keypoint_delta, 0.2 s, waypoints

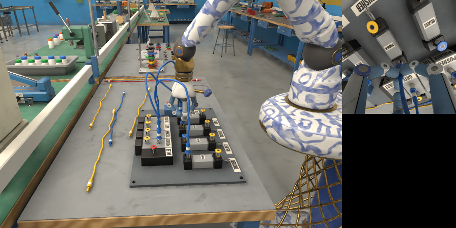R 43 424 814, 0 100 0, -84 0 -54, 7, tips 0 -8 129, 11 4 132, -13 5 132. Base. Camera 1309, 0 45 89, 100 1 0

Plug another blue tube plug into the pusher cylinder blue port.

R502514500496499498504499503t500511491i476488477m524487477 B500501500
